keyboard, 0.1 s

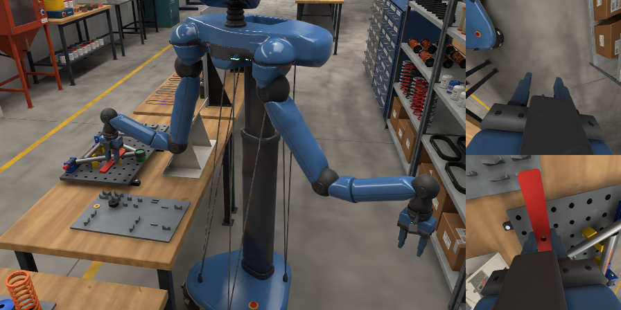R -577 901 1610, -9 100 0, -98 -8 20, 30. L 544 856 944, 1 100 -1, 73 -1 -69, 47. Base. Camera 1028, -1 48 88, 100 2 0

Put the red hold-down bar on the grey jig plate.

R> a8 r4 w22 i1 q1 x11
